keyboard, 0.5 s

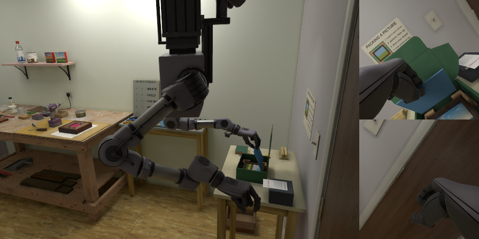R 224 589 735, 38 91 -18, 83 -42 -37, 28, tips 15 26 125, 22 68 125, 5 68 125, -11 40 66, -27 38 59. L 422 638 1325, 46 87 -19, -79 50 37, 0, tips 15 -39 124, 21 -51 126, 5 -51 125, -12 -42 56, -28 -39 51. Base. Camera 811, -1 32 95, 100 4 0

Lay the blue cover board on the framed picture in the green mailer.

L> d4 f30 s2
